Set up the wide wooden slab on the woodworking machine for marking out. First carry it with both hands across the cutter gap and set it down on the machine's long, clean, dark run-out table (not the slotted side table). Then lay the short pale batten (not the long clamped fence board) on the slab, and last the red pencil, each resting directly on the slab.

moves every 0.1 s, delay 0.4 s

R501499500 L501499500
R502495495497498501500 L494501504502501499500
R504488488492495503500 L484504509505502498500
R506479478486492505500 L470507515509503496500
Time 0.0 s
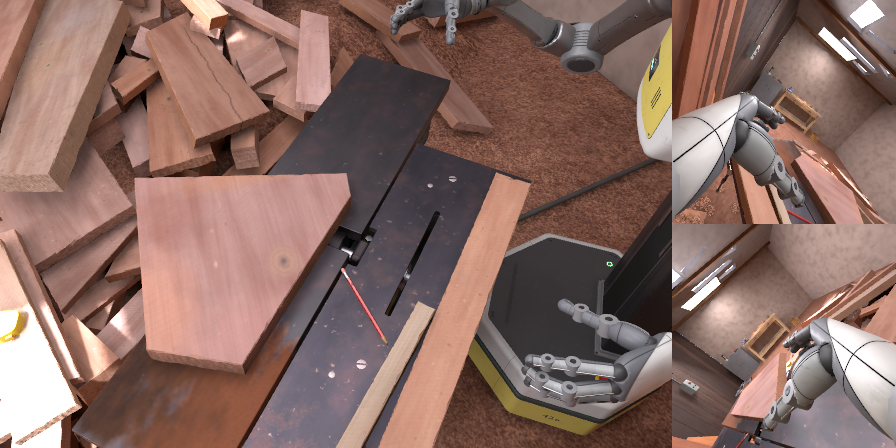C553 R547666506459514410409495541104t509490633i525612635m507613635r489613631e659712554 L570660329419523554558515580104t509510633i525388635m506387635r489387631e701689343

R507471470481489507500 L458510520512504495500
R508467465477487508500 L451512524513504494500e448514474
R508466464475486508500 L450513525514504493500e442520481
R508467467474486507500e483513453 L451511526514504493500e439520486
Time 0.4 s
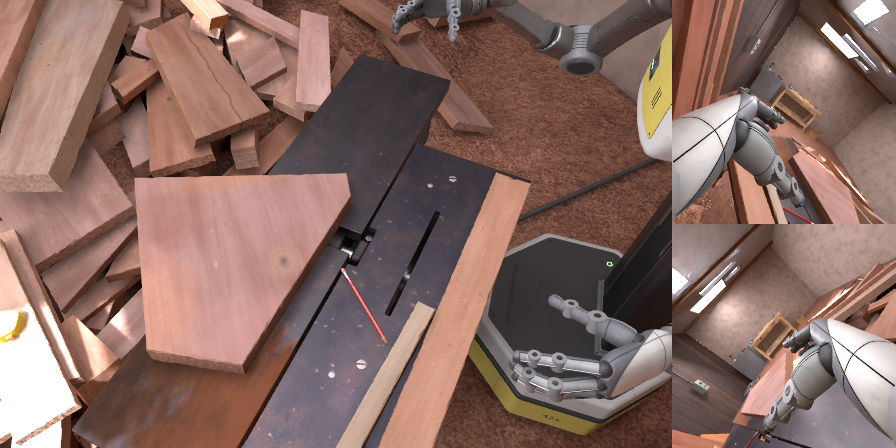C553 R548663503463507407407496537104t509490633i525612635m507613635r489613631e659713552 L566661332420522556559510580104t509510633i525388635m506387635r489387631e699689340

R508467470474486505500e485508462 L451511528513505493500e438518489
R508470474474486503500e488504471 L452510532511505493500
R507473479474486500500e490503474 L454509535509506493500
R505477483473486497500e491504468 L456507538508506493500
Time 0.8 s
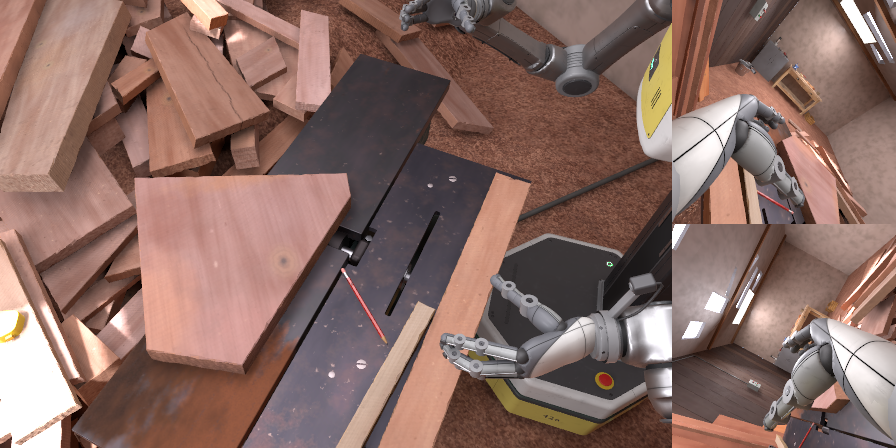C553 R551649489481474405402495521104t509490633i525612635m507613635r489613631e653718539 L546666342426516565564489576104t509510633i525388635m506387635r489387631e680693330

R502479484473486495500e492504460 L458507539507506494500
R499482484474487493500e493503457 L459506542506507494500
R496485485475487491500e494501466 L461505544504507494500
R492490486476488488500e495500479 L463503546502507494500
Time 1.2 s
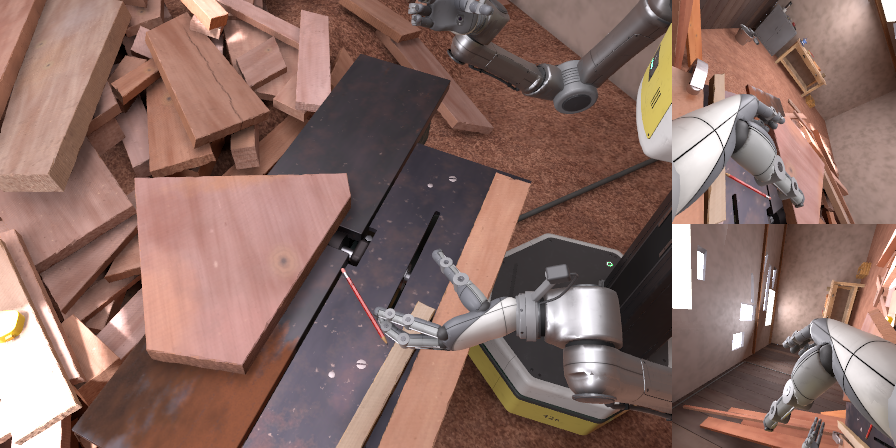C553 R554636479499441419400498503104t509490633i525612635m507613635r489613631e648720526 L526671355433512573568472567104t509510633i525388635m506387635r489387631e656700327

R488494487477488486500e495498488 L465502548502507494500
R484499486479489483500e495498492 L466503548501508494500
R482503482481490481500e494498492 L466503548499508494500
R479510478483491478500 L467503549498508495500
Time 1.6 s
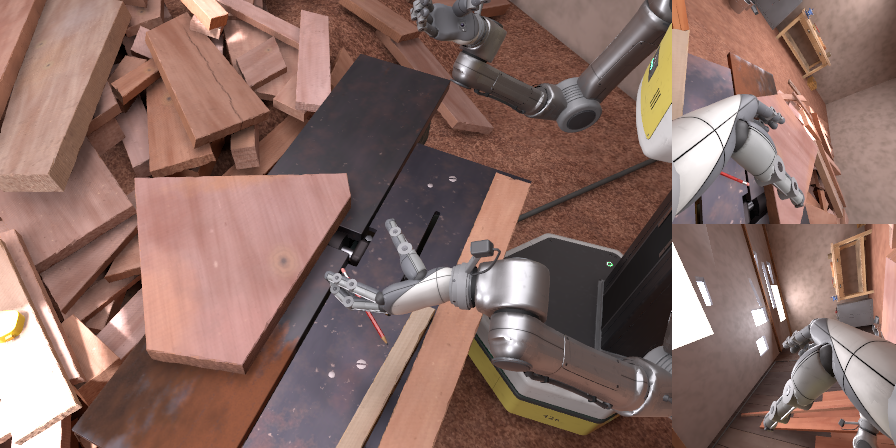C553 R553628474504416446402506483104t509490633i525612635m507613635r489613631e645722511 L509673372441511580571461558104t509510633i525388635m506387635r489387631e633703329

R477515476485492476500 L467504550497508496500
R476520474487493474500 L467505550496509496500e451492525
R477525472490495472500e482493514 L468505550494509497500e452490528
R479530472493497471500e476490525 L468505550493509498500e454487529
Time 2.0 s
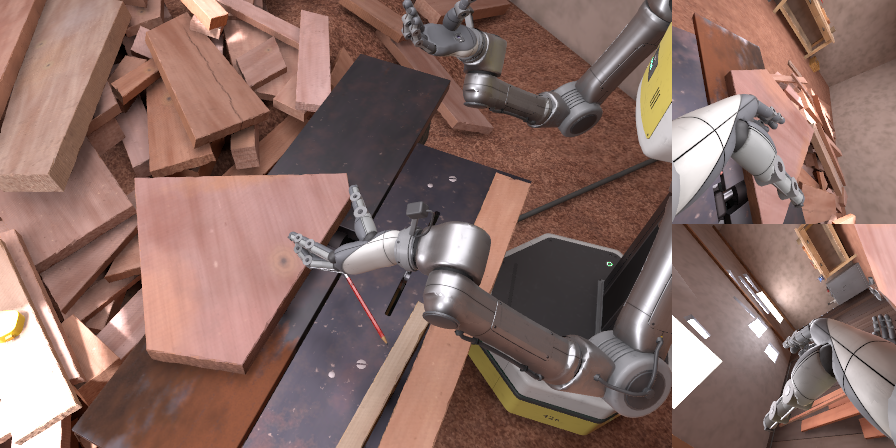C553 R545628468488405472409522464104t509490633i525612635m507613635r489613631e643721506 L495675391451515586574454550104t509510633i525388635m506387635r489387631e611702334

R482535473496499471500e474487525 L468506550491509499500e455484529
R486539473500501472500e475487517 L467507549489510499500e455481531
R490542474503502472500e475487511 L464507546486510500500e454477533
R494544478507504472500e469482516 L458507539482510502500e454471534
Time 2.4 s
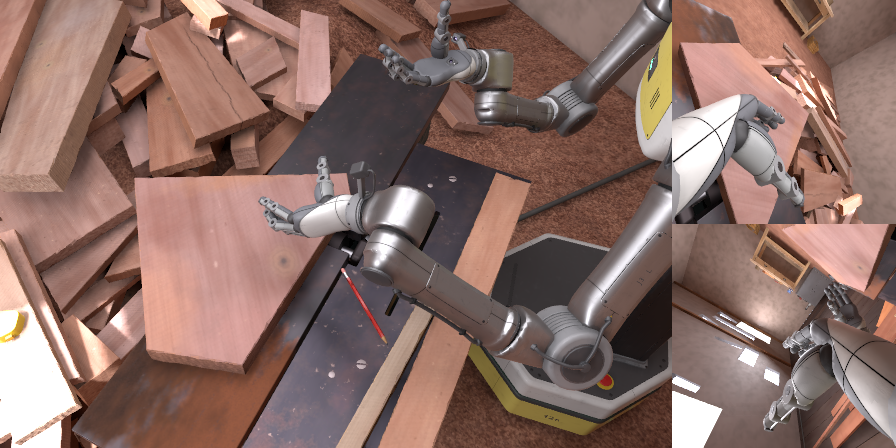C553 R533638457455412486426546451104t509490633i525612635m507613635r489613631e640720505 L482678411463522590577454543104t509510633i525388635m506387635r489387631e592699343

R498545484510506473500e463475522 L453507531479509505500e454464535
R501544492513509474500e462473520 L449509520477508506500e458461534
R505543499515510476500e472480505 L448511509476506507500e463461533
R505542501515510480500 L454515505480504507500e471468533
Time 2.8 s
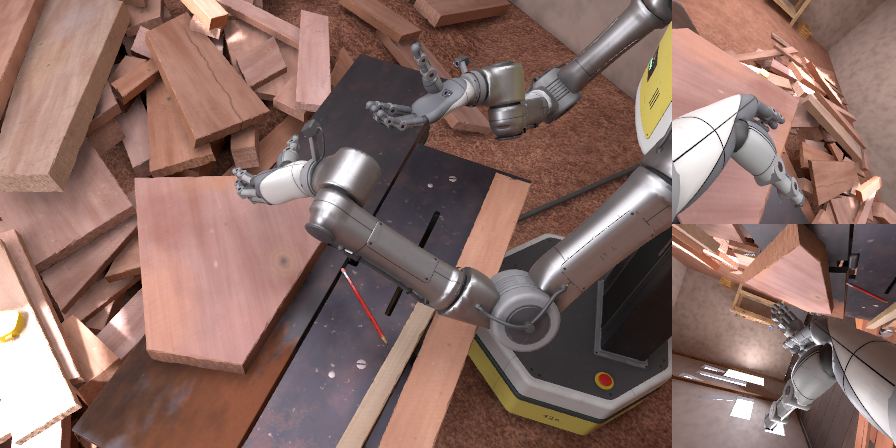C553 R526656446425436487448571452104t509490633i525612635m507613635r489613631e631715512 L467682430475537590583460539104t509510633i525388635m506387635r489387631e573691355

R502543501513508483500 L463521506486503505500e479477534
R498538500509506489500 L474526508492501503500
R494530500 L482524508
R494517500 L491517507
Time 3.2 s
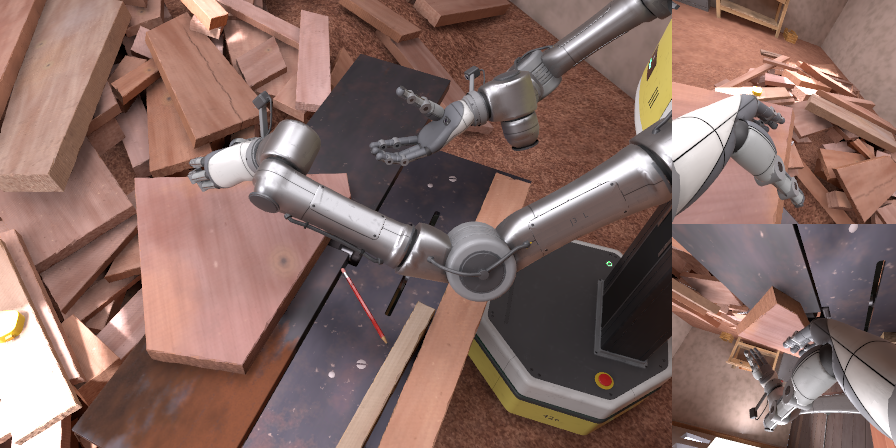C553 R526673443408464488468590470104t509490633i525612635m507613635r489613631e618707518 L448687436481559579589476539104t509510633i525388635m506387635r489387631e556676368

hold
hold
hold
hold
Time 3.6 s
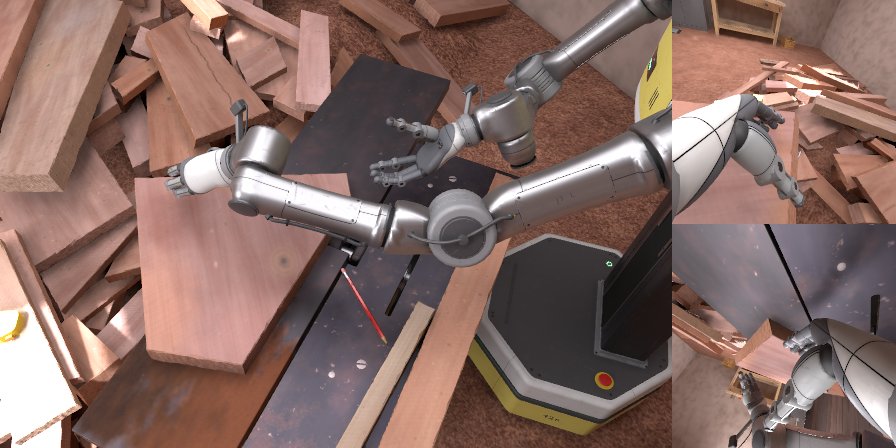C553 R524691443402480493481597485104t509490633i525612635m507613635r489613631e618707514 L435698438480568571591485539104t509510633i525388635m506387635r489387631e550669379

hold
R501499501
R502498501 L503497502
hold
hold
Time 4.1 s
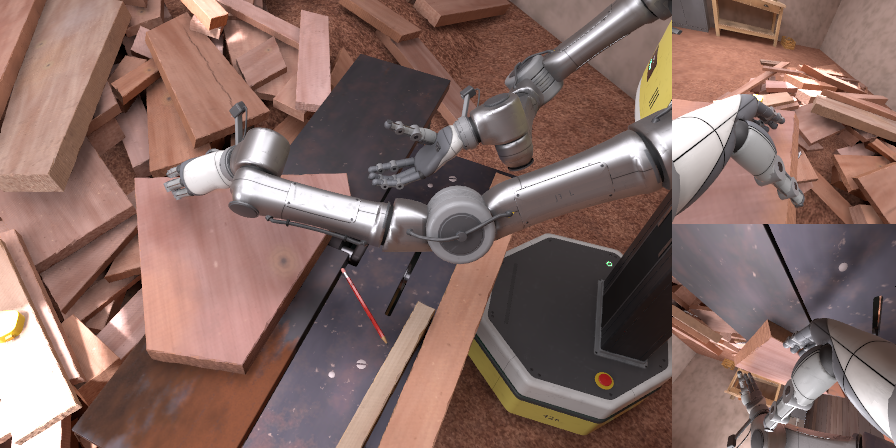C553 R524692443402480493482597485104t509490633i525612635m507613635r489613631e618707514 L435699438480568571591486540104t509510633i525388635m506387635r489387631e550669381

hold
R499503501 L502506501
R497508501 L502513502
R495511501 L502517502
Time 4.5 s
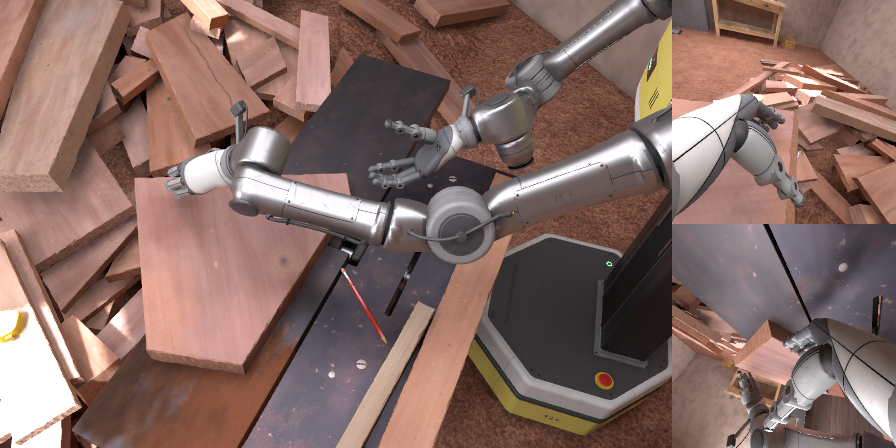C553 R524691443402480493482597485104t509490633i525612635m507613635r489613631e618707514 L435699439480568571591485540104t509510633i525388635m506387635r489387631e550669381

R494512501 L502515501
R494513500 L502514501
R494513500500500499500 L502516501
R493512500 L500519503
R492512500 L499521503r496500501
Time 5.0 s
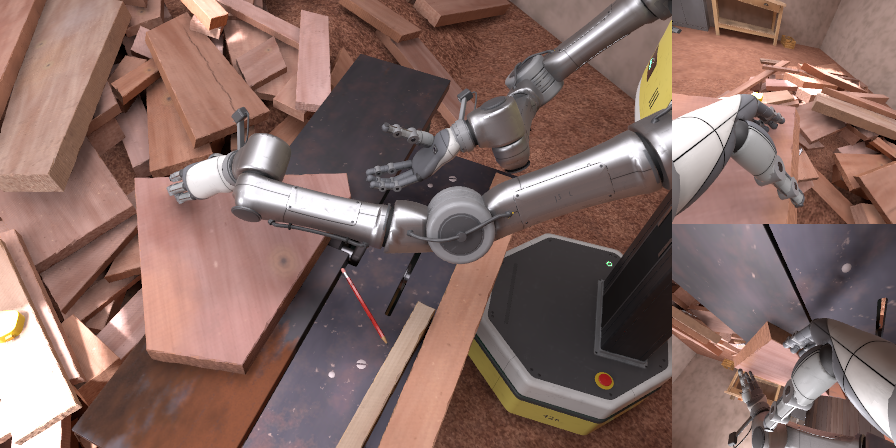C553 R523694444402480493481597485104t509490633i525612635m507613635r489613631e619708515 L435703439480568571591485540104t509510633i525388635m506387635r489387631e550671382

R493510500 L499521503r494501501
R496508500 L500517502r493501501
R499503500 L502512502r492501501
Lr492501502
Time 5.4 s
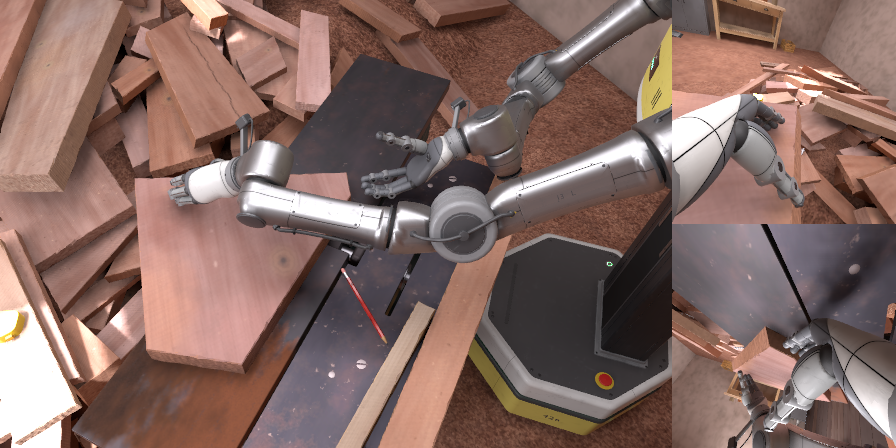C553 R520699443402481493482597485104t509490633i525612635m507613635r489613631e619708514 L435706439478568570591488540104t509510633i525388635m508387635r495386630e551672383

R500499501 Lr492502502
Lr491502502
Lr491503502
Lr490504502
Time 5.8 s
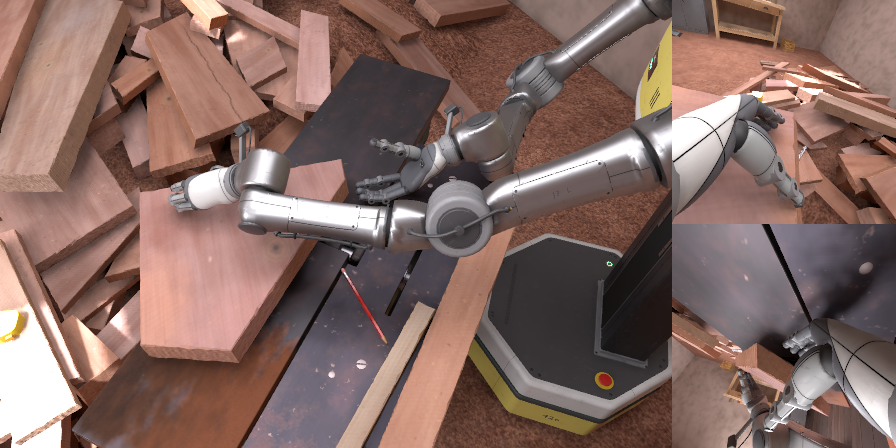C553 R518703443402481493482597485104t509490633i525612635m507613635r489613631e619708514 L434711440478568570591488540104t509510633i525388635m508387635r494386630e550672385

Lr489504501
R501499500 L503506500r489505501
L503506500501500496500r489506502
Lr488507502
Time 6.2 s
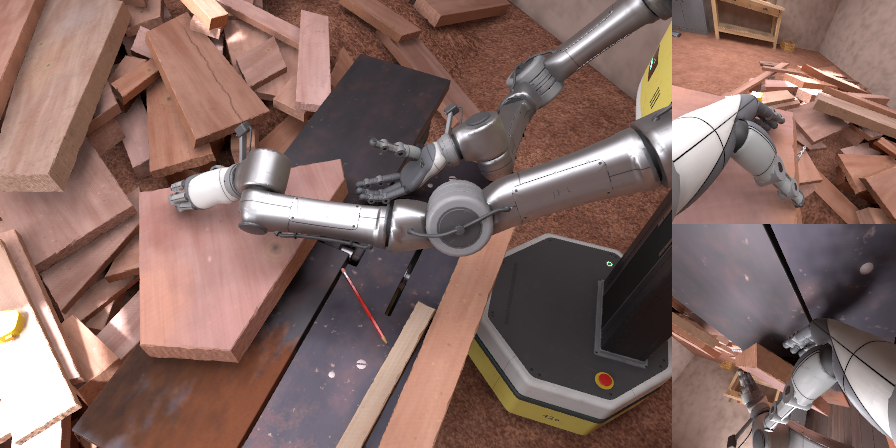C553 R517703443402481493482597485104t509490633i525612635m507613635r489613631e619708514 L434711440478568570591489540104t509510633i525388635m507387635r493385631e550672386

R500500500 Lr488507502
R492500499500500501500 Lr488508502
R483500498501500502500 Lr488509502
R475500497
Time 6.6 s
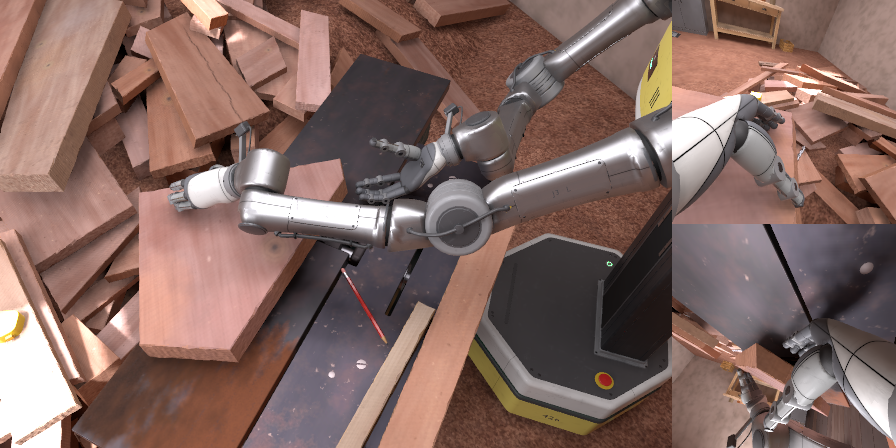C553 R517703443402481493482597485104t509490633i525612635m507613635r489613631e619708514 L433711440478568570591489539104t509510633i525388635m507387635r491384630e550671386

R471501497 Lr488510503
R469501497 Lr488510503
R470501497e476479496 Lr488511503
R472501497e473474501 Lr489512503
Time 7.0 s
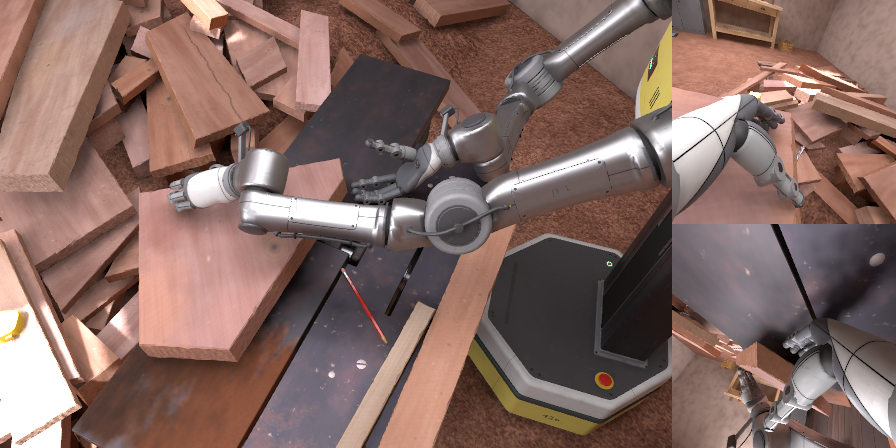C553 R514703443402480493481597486104t509490633i525612635m507613635r489613631e617706513 L433711441479568570592489538104t509510633i525388635m507387635r490384630e550671386

R474501498m500502499e473473502
R477502498m500503499e477476500 Lr489513503
R481502498e481478500
R483503499e485481498 Lr490513503
